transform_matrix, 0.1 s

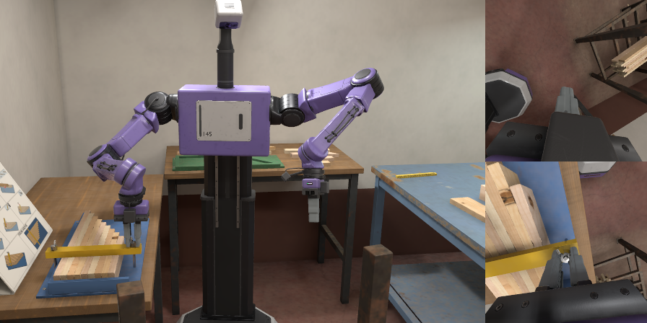R 551 -237 913, 0 -1 -100, -11 99 -1, 17. L 440 304 954, 33 3 -94, 89 -34 30, 0. Base. Camera 1846 132 1530, -96 -4 -27, -4 100 1
right matrix: -0.994 -0.112 0.002 0.551 -0.112 0.994 -0.007 -0.237 -0.001 -0.007 -1.000 0.913; gripper: 0.017
left matrix: 0.309 0.891 0.332 0.440 0.941 -0.337 0.027 0.304 0.136 0.304 -0.943 0.954; gripper: 0.000
base: 0.000 0.000 0.000

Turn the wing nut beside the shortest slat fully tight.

right matrix: -0.998 0.062 0.007 0.550 0.062 0.998 -0.002 -0.236 -0.007 -0.002 -1.000 0.913; gripper: 0.000
left matrix: 0.309 0.891 0.333 0.439 0.941 -0.337 0.027 0.305 0.136 0.305 -0.943 0.954
